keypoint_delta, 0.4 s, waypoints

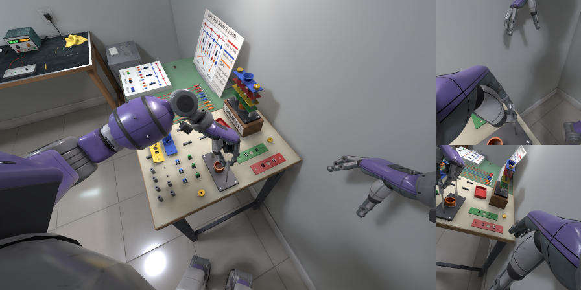R 322 405 154, -17 98 -3, -16 0 99, 96, tips 15 -12 123, 21 106 124, 4 106 125, -13 107 122. L 31 455 256, 7 90 -42, -99 0 -16, 1, tips 15 -35 124, 16 -58 125, 7 -45 62, -10 -43 55. Base. Camera 605, 0 82 58, 100 0 0

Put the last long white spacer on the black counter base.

Rt500500500i500500500r500500500 L500570500504500502495500500t501486496i502512495m500500500r500500500 B500500500
